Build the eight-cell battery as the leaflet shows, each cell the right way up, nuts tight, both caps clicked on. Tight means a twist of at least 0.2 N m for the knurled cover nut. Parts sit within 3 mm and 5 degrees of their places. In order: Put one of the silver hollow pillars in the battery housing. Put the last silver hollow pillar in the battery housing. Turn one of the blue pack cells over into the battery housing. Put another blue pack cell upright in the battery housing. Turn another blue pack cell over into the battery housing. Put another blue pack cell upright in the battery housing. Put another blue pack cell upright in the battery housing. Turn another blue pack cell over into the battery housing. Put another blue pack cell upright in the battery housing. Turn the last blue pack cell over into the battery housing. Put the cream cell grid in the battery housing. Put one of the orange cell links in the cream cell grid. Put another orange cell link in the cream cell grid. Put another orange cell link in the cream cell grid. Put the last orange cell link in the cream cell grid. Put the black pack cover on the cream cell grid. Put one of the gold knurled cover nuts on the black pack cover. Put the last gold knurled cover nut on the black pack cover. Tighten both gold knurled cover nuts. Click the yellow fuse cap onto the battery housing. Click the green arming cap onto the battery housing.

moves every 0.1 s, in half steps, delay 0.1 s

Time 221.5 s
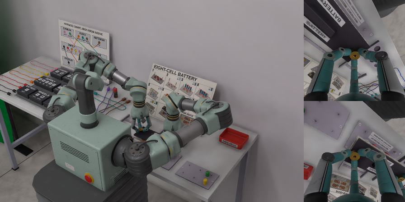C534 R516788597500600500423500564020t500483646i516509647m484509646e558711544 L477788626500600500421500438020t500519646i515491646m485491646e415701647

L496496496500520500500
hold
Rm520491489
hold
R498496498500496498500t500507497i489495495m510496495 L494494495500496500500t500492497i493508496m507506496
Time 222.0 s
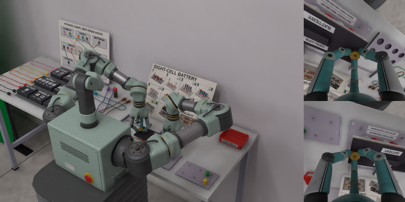C534 R516788597500600500441500580020t500483646i516509647m485509646e559712543 L477788626500600500409500459020t500519646i514491646m485491646e415700646

R498496498500490498500t500499500i499500500m500499500 L494494495500490500500t500499500i499500500m501500500
R496496498500464498500t500498500i501501500m499501500 L494494495500464500500t500502500i501499500m499499500
R498496498500424500500t500497500i502501500m498501500 L496496498500426502500t500503500i502499500m498499500
R498496498500388500500t500497500i503501500m498502500 L496498498500390502500t500503499i503500499m498500499
R498498498500366500500t500497500m498502500e491474507 L498498498500370500500t500502500
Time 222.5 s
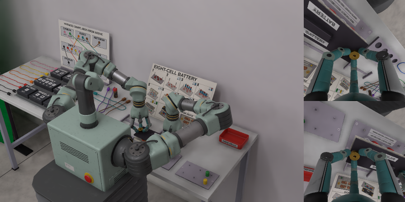C534 R516787597500600500422500563025t500480646i518511647m481510647e558711544 L477788625500600500421500438026t500521646i517489646m482488647e415701647

R498498498500358500500i502501500 L498498498500362500500m499501499
R498498498500356500500 L498498500500362498500
R498496500500356500500t500499500 L498498500500360500500
R498496498500356500500t500499500 L498498500500360500500
R500496498500356500500t500499500 L498498498500360500500
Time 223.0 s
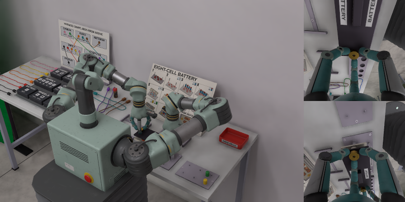C534 R516787597500600500408500460030t500477646i520512647m480511647e557705544 L476788626500600500516500401028t500523646i519490646m481489646e414705648

R500498498500356500500 L498498498502362500500i501499500
R500498498500356500500 L498498498502362500500
R498498500500354500500t500499500e489478507 L498498498502360500500
R498496498500354500500 L500498498500360500500t500501500i501499501m499499501
R498498498500354500500 L498498498500360500500
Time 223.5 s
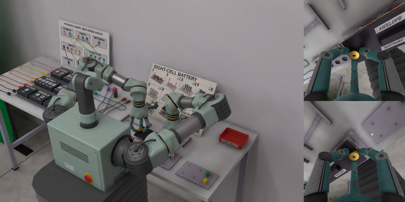C534 R516788597500600500476500403031t500476646i520512647m480511647e555702545 L476788626500600500586500449029t500523646i520489646m481489646e413709649

R498496498500356500500 L498498498500360498500
R498498498500356500500 L498498498502360500500
R498498498500356500500 L500498498502362500500m499500500
R500498498500356500500 L500498498500362500500
R500498498500356500500 L500498498500362500500
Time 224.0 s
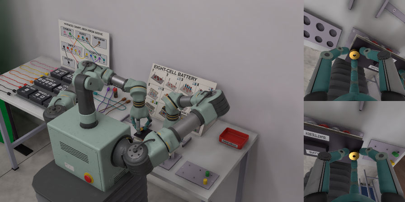C534 R516787597500600500577500436031t500476646i520512647m480511647e553698546 L477788626500600500585500552031t500524646i520488647m479488646e412717650

R498498498500354500500 L498496498500360500500
R498498498500354500500 L498496498502360500500
R498496498500354500500 L498498498502360500500
R500496498500356500500e491486505 L498498498502360500500
R500496498500356500500 L498498498500360500500
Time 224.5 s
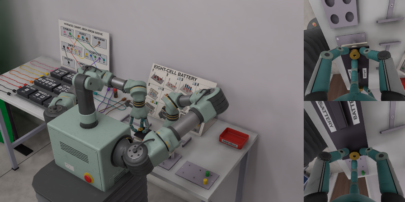C534 R516787597500600500597500523031t500476646i520512647m480511647e553696546 L476788626500600500514500599031t500524646i520488647m479488646e411722651

R500498498500356500500 L498498498500362500500
R498498500500356500500 L498498498500362500500
R498498498500356500500 L500498498500362500500
R498498498500354500500 L500498498502360500500
R498498498500378500500 L500498498502384500500
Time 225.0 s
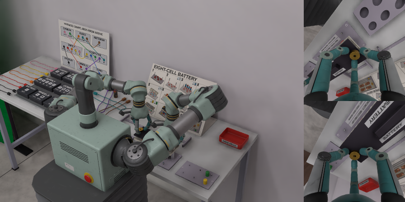C534 R516787597500600500532500595031t500476646i520512647m480511647e551693547 L476788626500600500425500567031t500524646i520488647m479488646e411730650

R498498498500422500500 L498498498500426500500
hold
L498496498500488500500
hold
hold
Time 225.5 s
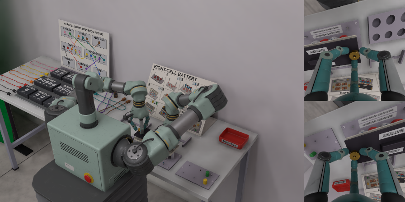C534 R516787597500600500488500599031t500476646i520512647m480511647e551693547 L476788626500600500404500530031t500524646i520488647m479488646e411734650

L500498498
Rt500503500i495497499m505498499 Lt500497500i496502500m504502500
R498500498500504500500t500504500m505497499 L500500498500504498500t500496500i495503500
R498502498500508500500i495497500m505497500 L498502498500508498500m504502500
R498502498500514500500t500504500i499500500m501500500 L498502498500514500500t500496501i495503500m504502500
R500500498500524500500t500504501m500500499 L498502498500526500500t500498500i498502500m500499500
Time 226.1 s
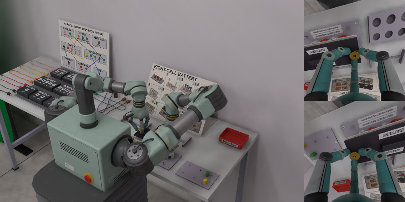C534 R516788597500600500491500600024t500480646i518510647m483510647e551693547 L477788626500600500405500532024t500520646i516490647m482490647e411734650

R500500496500558500500t500504500m500500499 L498502498500560502500t500496498i493505497m507504497
R500500498500594500500t500502499i494497498m505496498 L498502500500596500500t500490494i487509492m515508492
R500500498500620500500t500506496i486493494m513492494e500508504 L498502500500624500500t500486492i483512488m520511488
R500500500500632500500t500512493i479490489m519489490 L498500500500636500500t500486493i484512489m519509489
R500500500500636500500t500514493i478490488m519489489 L498500500500642500500i485512490m518509490
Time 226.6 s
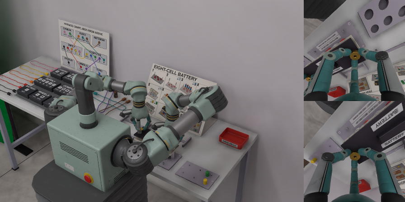C534 R516788597500600500542500591021t500482646i517508647m484509646e551694547 L477788625500600500436500577020t500519646i513491645m484491645e411729651

R498498498500638500500i479492489m518490490 L498498500500642500500m517509491
R500498498500638500500m518491490 L500498500500642500500
R500498498500638500500i479492489 L500498498500642500500
R500498498500638500500 L500498498500642500500
R500498498500638500500 L500498498500642500500
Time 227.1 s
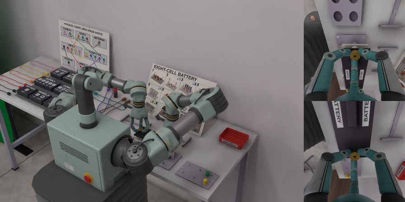C534 R516788597500600500596500526020t500482646i517508646m485508646e552696546 L476788626500600500520500598020t500519646i514491645m484491645e411722651

R500498498500638500500 L500498498500642500500
R500498498500638500500 L500498496500642500500
R500498498500638500500e504512500 L500498496500644500500
R500498498500638500500 L500498496500644500500
R500498498500638500500m519493490 L500498496500644500500
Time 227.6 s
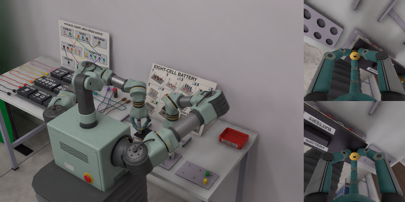C534 R516788597500600500576500435020t500482646i517508646m484508646e554699546 L476788626500600500593500537020t500519646i514491646m485491645e412715650

R502498496500638500500 L501498494500642500500i485513490m516510491
R502498496500638500500 L501498494500642502500
R502498496500638500500 L501498494500642502500i487516490
R500498496500638500500 L501498494500642502500
R500498496500638500500 L499498494500640502500i489517491
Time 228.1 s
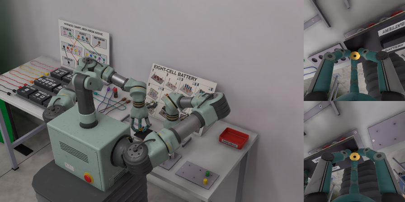C534 R516788597500600500490500401020t500482646i517508646m485508646e555702545 L476788626500600500581500441019t500519645i512489645m485491645e413709649

R501498494500638500500e504518500 L499498494500630500500
R501498494500636500500i477494489m518491491 L499498494500618500500m514511492
R499498494500626500500i477497489m516487490 L499498494500606502500
R498498496500614500500i477500489m515485490 L499498494500602502500
R498498496500606500500 L497498494500600502500
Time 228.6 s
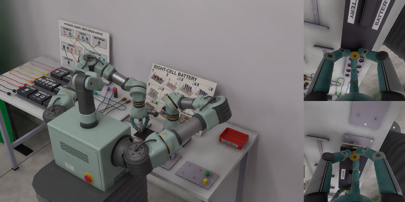C534 R516788597500600500413500451019t500483645i517504646m487513646e557705544 L477788626501600500505500400019t500519645i513490645m485491646e414705648

R498498496500602500500i476501490m514483490 L497498494500600500500i489518491
R498498498500600500500 L497498494500600500500
R498498498500600500500i476502490m514482490 L497498494500598502500
R498498498500600500500 L497498494500600502500
R498498498500600498500i476503489m514481489 L494498495500594502500i490519490m515510491
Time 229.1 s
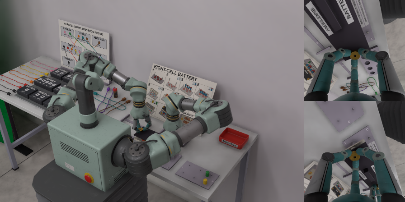C534 R516788597500600500404500527019t500484645i516504646m486513646e558710543 L477788626500600500434501425019t500519646i512490646m484492646e415701647

R498498500500600500500i475504489m513480490e502518502 L494498495500568500500
R498498500500594500500 L494498495500538500500i491520490m515509491
R498498500500570500500t501512494m512478489
hold
Rt501512494m511476489
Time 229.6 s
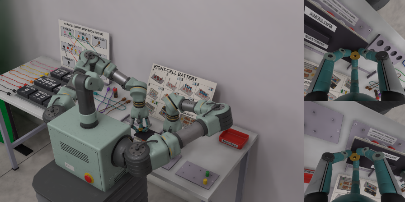C534 R516788597500600500437500578019t500484645i516504646m486514646e559712543 L477788626501600500411501454019t500519646i512490646m484492646e415700647

Li492520490m515508491
hold
hold
Rt501512493m511475488 L494498497500494502500t500493497i494508496m508504496
L494498497500482502500t500501500i499500500m500501500
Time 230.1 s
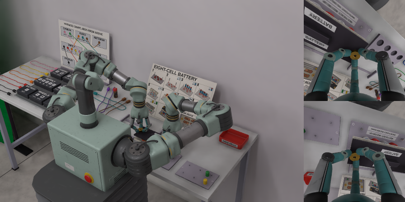C534 R516788597500600500440500580019t500484645i516504646m486513646e559713543 L477788626501600500411501454019t500519646i513490645m484492646e415700647

L494498497500448502500t500502500i501499500m499500500
L494498497500412500500t500503500i503500500m497499500
L496500498500384500500i502500500
L496500498500370500500t500501500
L498500498500366500500
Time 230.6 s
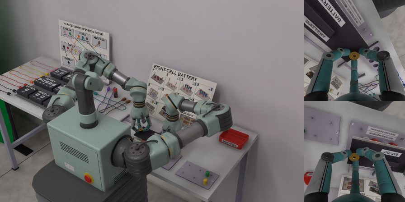C534 R516788597500600500440500580019t500483645i516504646m486513646e559713543 L477788626500600500436500423026t500522646i516488646m481489646e415702647

L498500500500366500500
L498500500500366500500i498498499
L496500500500372500500i498497499
L496500500500408500500i498498499
L498498500500448500500
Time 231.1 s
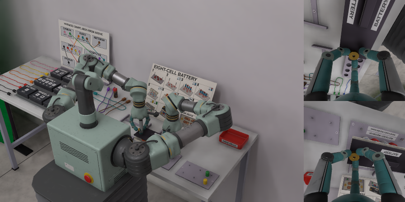C534 R516788597500600500440500580019t500483645i516504646m485512646e559713543 L477788625500600500523500403027t500522646i517489646m480490646e414706648

Li497498500
Lt500499500i497499500
hold
hold
L498500498500504500500t500497501i503502501m504501501
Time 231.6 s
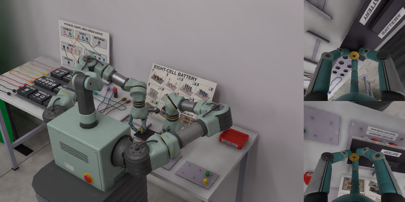C534 R516788597500600500440500580019t500483645i516504646m485512646e559713543 L476788626500600500545500411027t500521646i516487646m480490646e413707649

L498500498500508500500i504502501
L498500496500514500500t500497501
L498500498500520500500t500497498i496505498m505503497
L498500498500530500500t500489494i483510491m515509490
L498500498500540500500t500482490i474515484m524514484
